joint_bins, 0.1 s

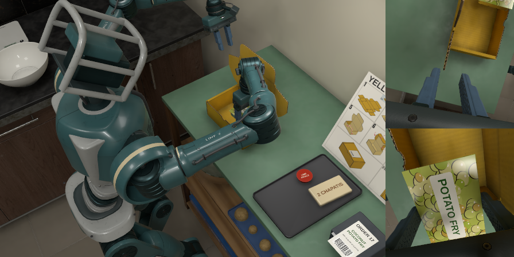R joints 102 15 -109 82 104 -77 -29, 496 -44 116, -1 -1 -100, 100 4 -1, 87. L joints 109 37 -105 69 121 -82 -58, 568 203 229, 1 -32 -95, -100 -5 0, 30. Torso joints 380. Base. Camera -128 -897 1243, 29 61 -74, 85 -52 -10

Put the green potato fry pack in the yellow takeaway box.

126 114 130 115 130 126 129 198 128 128 128 128 128 128 128 70 127 128 128 128
